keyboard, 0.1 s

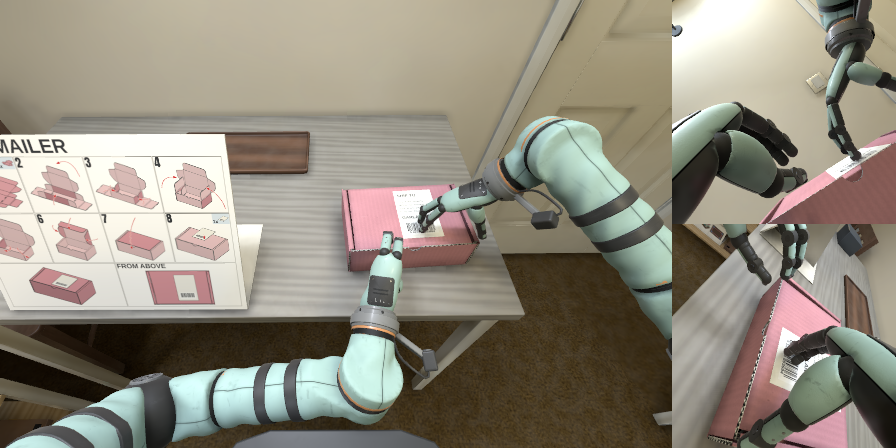R 206 443 330, 12 99 -2, -96 12 27, 81, tips 13 -11 103, 18 89 104, 3 89 105. L 95 423 276, 28 47 84, 3 87 -50, 13, tips 13 -26 104, 17 -52 105, 3 -52 106. Base. Head 0 43. Camera 1334, 0 79 61, 100 0 0

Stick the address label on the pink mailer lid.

R> a1 x1 L> x1
